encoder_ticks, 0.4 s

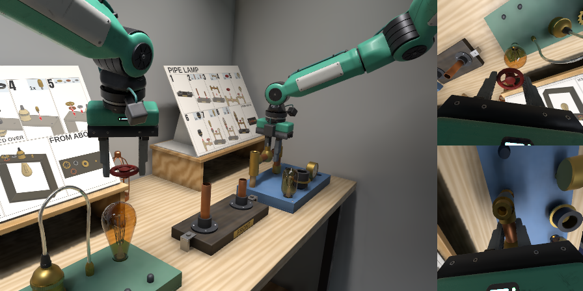R joints 46 27 -78 59 59 -63 -76, 617 -238 103, 1 0 -100, -93 -37 0, 21. L joints 26 65 -72 119 37 -60 47, 392 314 216, 20 -5 -98, 27 96 0, 50. Torso joints 938. Base. Camera -176 481 427, 81 -52 -27, -53 -85 5
2575,2355,1157,2724,2724,1334,1182,21,2347,2786,1226,3399,2464,1370,2583,50,938,0,0,2048

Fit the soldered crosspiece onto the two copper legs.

2616,2417,1155,2862,2734,1261,1242,0,2346,2787,1225,3399,2463,1371,2584,40,939,0,0,2048
